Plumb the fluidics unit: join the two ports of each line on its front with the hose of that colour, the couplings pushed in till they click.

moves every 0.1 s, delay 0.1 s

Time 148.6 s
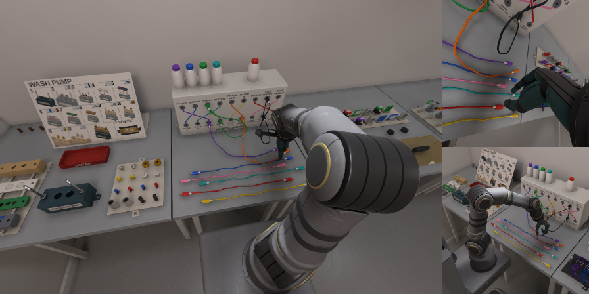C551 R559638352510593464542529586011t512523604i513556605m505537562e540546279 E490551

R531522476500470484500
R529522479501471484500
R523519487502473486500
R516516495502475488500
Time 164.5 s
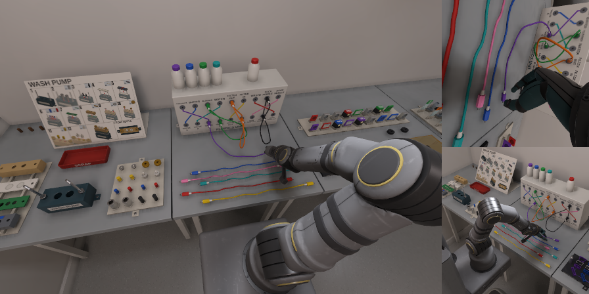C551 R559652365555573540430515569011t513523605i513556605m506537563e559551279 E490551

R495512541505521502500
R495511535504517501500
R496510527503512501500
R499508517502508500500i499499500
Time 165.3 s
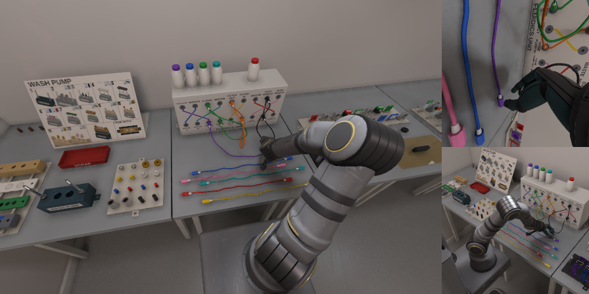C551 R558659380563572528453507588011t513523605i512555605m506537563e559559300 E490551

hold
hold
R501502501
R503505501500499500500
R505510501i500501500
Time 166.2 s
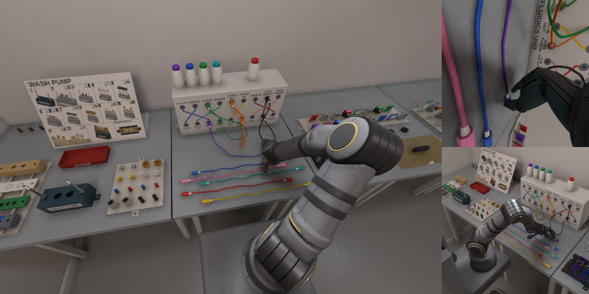C551 R561664381563572529451507587011t513523605i513556605m506537563e563563302 E490551

R501506501
hold
hold
hold
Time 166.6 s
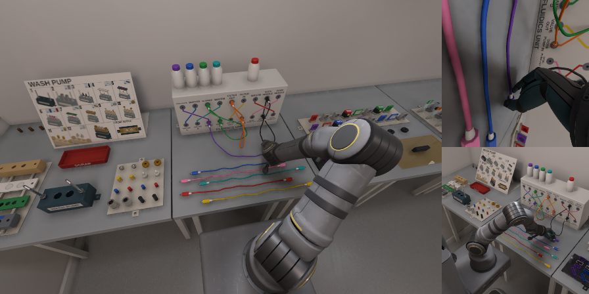C551 R561665381563572530451506587011t513523605i512556605m506537563e565565303 E490551

Rt500506500i500496501
R500502500
Rt500506500i501495500
Rt500506499i501492499
Rt500505499i501491499
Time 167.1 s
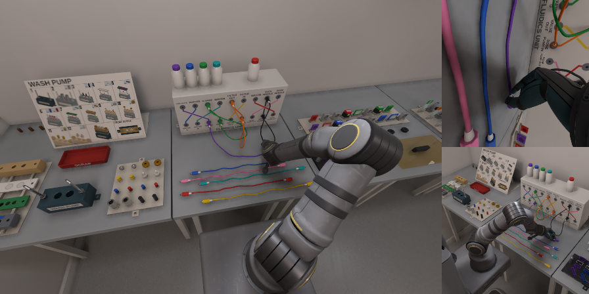C551 R561665381563572530451506587004t513529605i513554606m506537563e566565303 E490551

Rt500505500
R501503499i501492499
Rt500502500
Rt500504498i501490497m500500499
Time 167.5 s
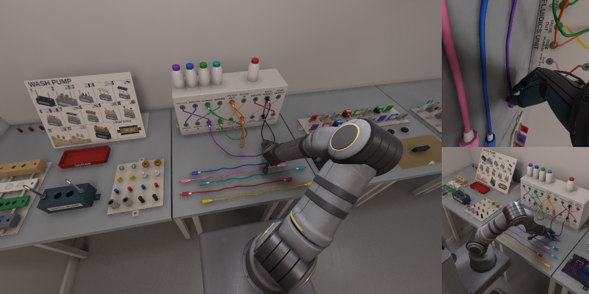C551 R561665381563572530451506587000t513532605i513550607m506537563e566565303 E490551

Rt500508497i502487496m500500497
Rt501508497
Rm500500497
Rm500500497
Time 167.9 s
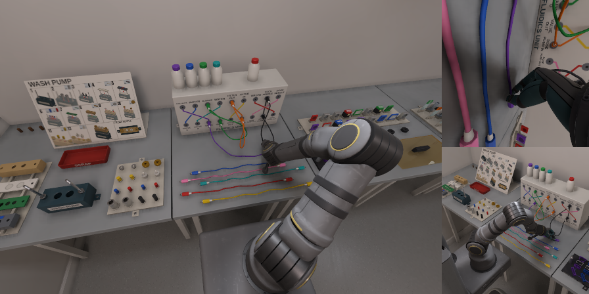C551 R561665381563572530451506587000t513533604i513548606m506537560e566565303 E490551

hold
Rm500500497
hold
hold
Rm500500498
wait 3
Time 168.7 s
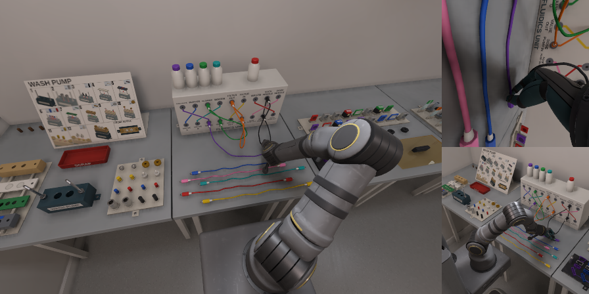C551 R561665381563572530451506587000t513533604i513548606m506537554e566565303 E490551

hold
R501500499
R500497498
R497490496499499500500
R494482494499498500500t500507498i501490497
R492476486498495500500t500505499i501492498m500500501
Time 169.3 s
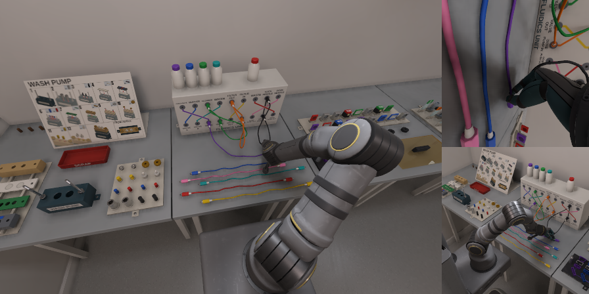C551 R561664380563572530451507587000t513532604i513547606m506537554e564564302 E490551

R491473479498491501500
R487472473499486504500m500500502
R481471470500483508500t500507498i501492497
R472471472502481514500
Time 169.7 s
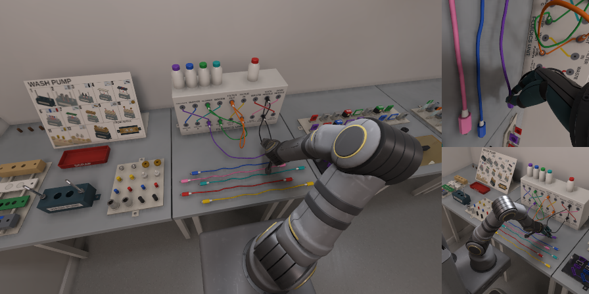C551 R557655375559573535443507582000t513531605i513546606m506537555e559555292 E490551

R465470477503481519500t501509497i502491497
R458466483504481523500i502490497
R455460488505480525500t501510497m500500499
R452457490505479524500i501489496
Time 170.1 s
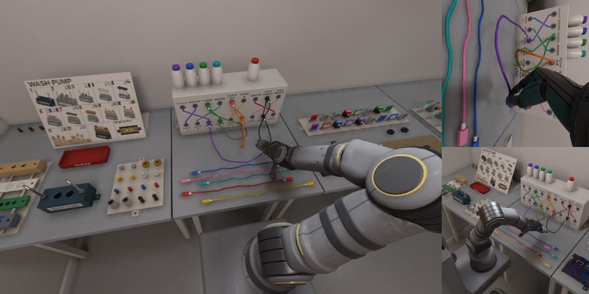C551 R545646366534582547426492567000t513531605i514546606m506537556e566554274 E490551

R451457491504478523500m500500498
R448460492502478520500
R446463494500478518500
R443470499499478514500
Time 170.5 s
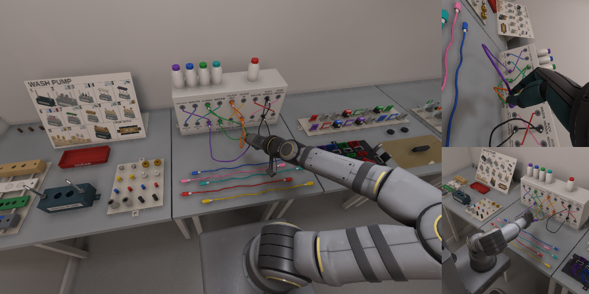C551 R527632363499584554417469547000t512531605i513546606m506537555e584568264 E490551

R441478504499479510500e511517542
R438487509499480505500t501509497i502491497
R435493513499481501500t500507498i501492498m500500501
R433497515501481496500
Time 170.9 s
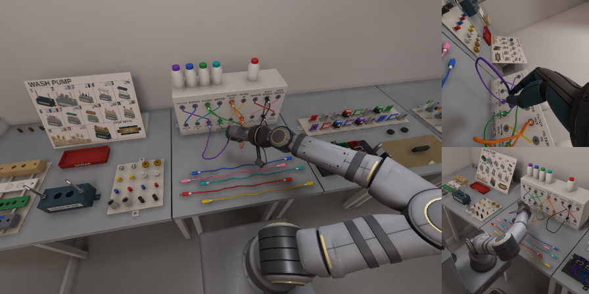C551 R506624363475583549413459526000t512531605i513546606m506537554e588574276 E490551

R433498517502482493500t501507498m500500502
R435499517505483489500
R438499519507484486500t501508498i501491497
R447499523511484483500t501509497
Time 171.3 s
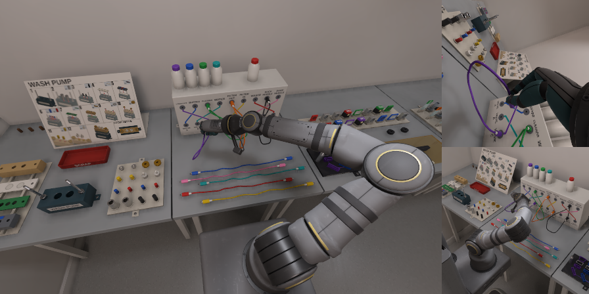C551 R483623368471585544406465505000t512531605i514546606m506537556e578571297 E490551

R458499528513484481500t501510497i502490497m500500499
R472500533516484479500
R482501537518484479500m500500498
R489502537518485480500t501510497
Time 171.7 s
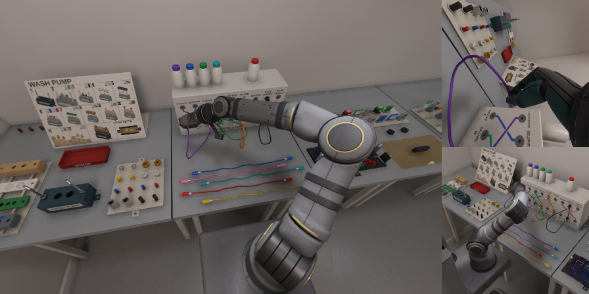C551 R467623377480583551402487483000t512531605i514546606m506537556e560567310 E490551

R492502535516486483500
R495502528512489488500
R497501521509493492500
R499501513
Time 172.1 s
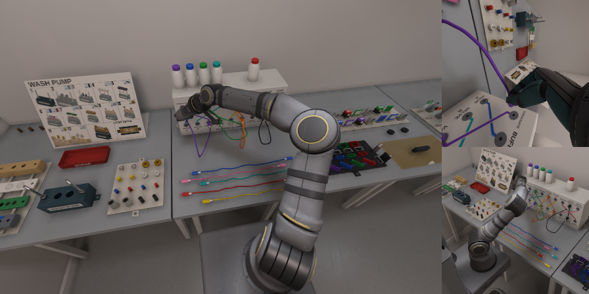C551 R464624389487576564407512466000t512531605i514545606m506537554e550570317 E490551

R499500508t501508498i501492498
R500499504501500500500i500493498m500500501
Rt501508498m500500502
hold
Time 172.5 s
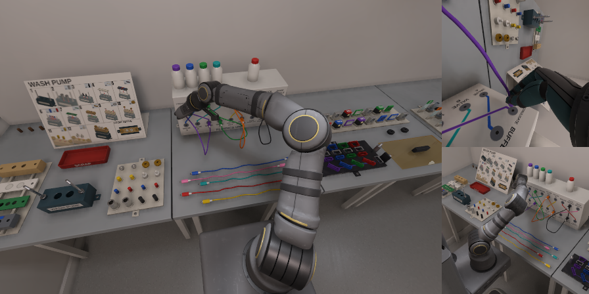C551 R463624393488573567408517464000t512530605i514545606m506537554e547572319 E490551

Ri501493498
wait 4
R501500499
hold
hold
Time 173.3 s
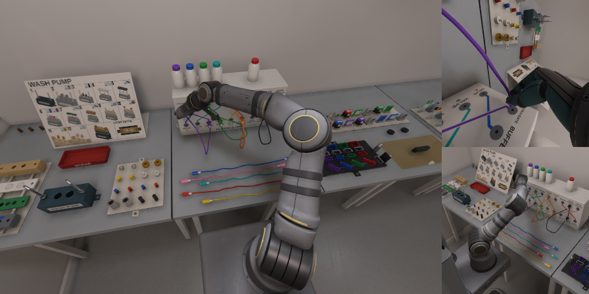C551 R463624393487573567408517464000t512531605i514545606m506537556e548571318 E490551

hold
R501498502
R502497504
R502498505
R501499505
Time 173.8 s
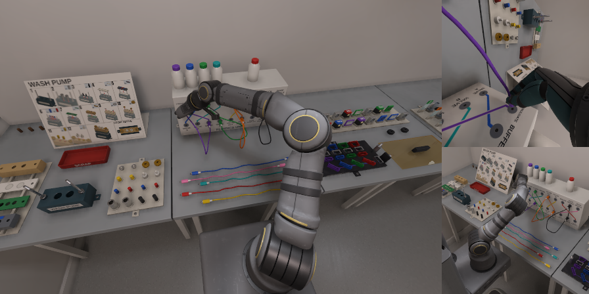C551 R464623393487573567408517464000t512531605i514545606m506537556e548572319 E490551

R500500505
R499499506
R499499505
R500499505
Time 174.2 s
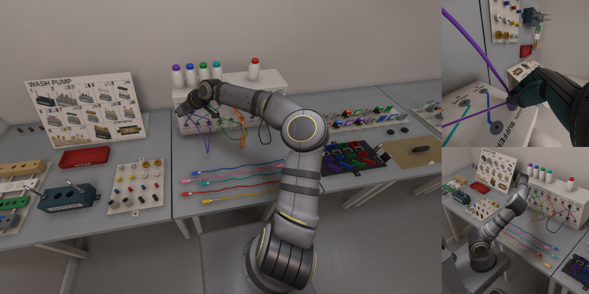C551 R464623395487573567408517464000t512531605i514545606m506537556e547573319 E490551

hold
R500500503
hold
Rt501510497i501492497
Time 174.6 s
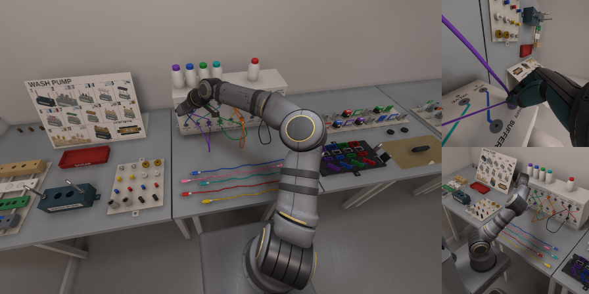C551 R464623396487573567408517464000t512530605i514545606m506537556e546573320 E490551

Ri501491497
Rt501511497i502490497m500500499
hold
R498500502m500500498
R496500502
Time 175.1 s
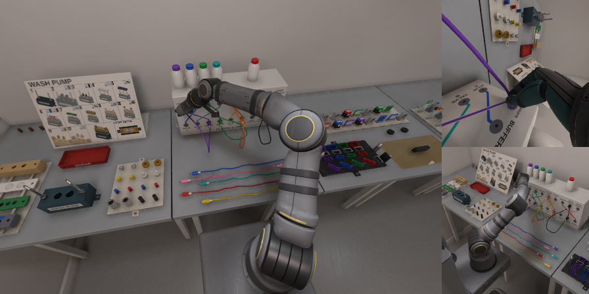C551 R463623396487573567408517464000t512530606i514545606m506537556e546573320 E490551

R494500503
R493500503
R493500504
R493500505
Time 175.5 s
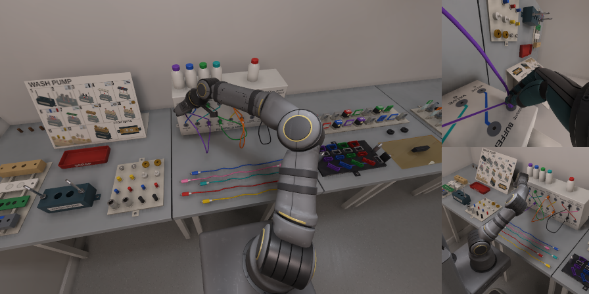C551 R462623396487573567408517464000t514530606i515544606m506537554e545574321 E490551

R495500506
R497500508
R500500509
R501500510
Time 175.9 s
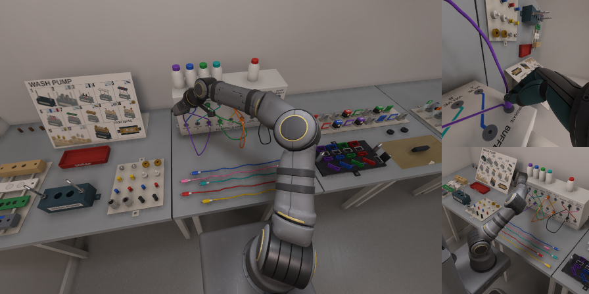C551 R460623397487573567408517464000t518532605i515544606m506537554e543574322 E490551

hold
hold
hold
R501499509
R502498510
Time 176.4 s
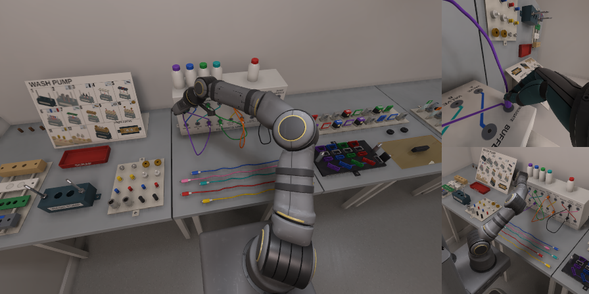C551 R460623397487573567408517464000t519533605i515544606m506537554e543575322 E490551

R502498513
R502499515
R502501517
R502502517
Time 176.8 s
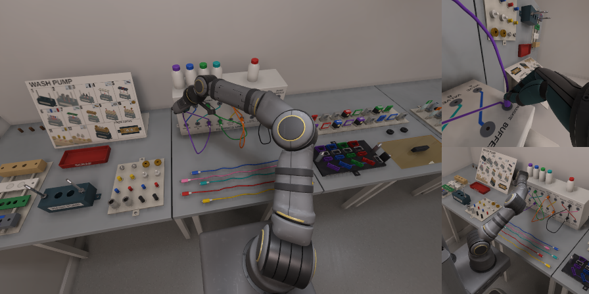C550 R460622398487574566409517463000t519533605i515544606m506537554e542575323 E490551

R501503511
R501503507
R500505502
R499506497
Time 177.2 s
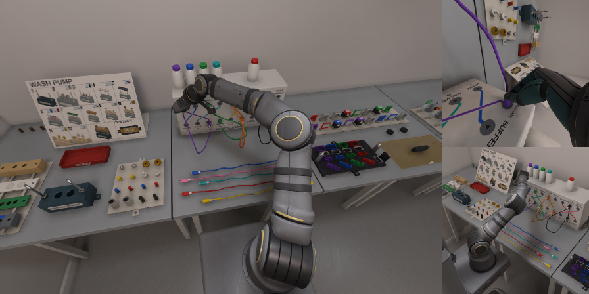C551 R460622399487574566409517463000t519534605i515544606m506537554e542576324 E490551

R500506497
hold
R500503500
hold
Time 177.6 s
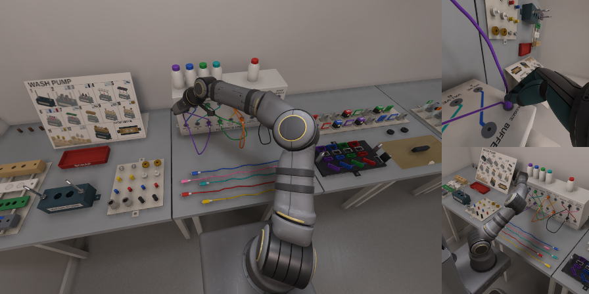C551 R460623397487573567408517464000t517532605i515543605m506537554e543574321 E490551

hold
R500500499t497508497i501494498
R500498497t496501499i499502500m500500503
R501493493499500500500t496494499i498510500m500500505
R503489488498501500500t497491499i498514500m499501506
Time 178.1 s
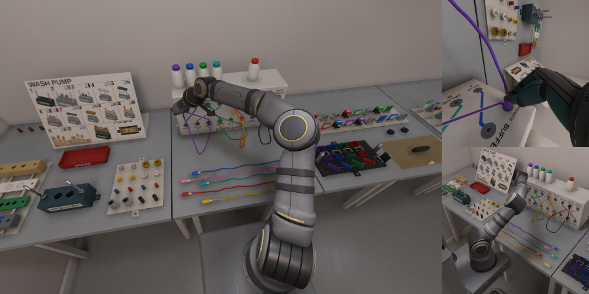C551 R460622396487573567408517464000t514532605i514542605m506537556e543574321 E490551

R506486482495505499500m499500505
R509487475492510498500m500499503
R513491468487517497500m500499502
R516496463484521497500
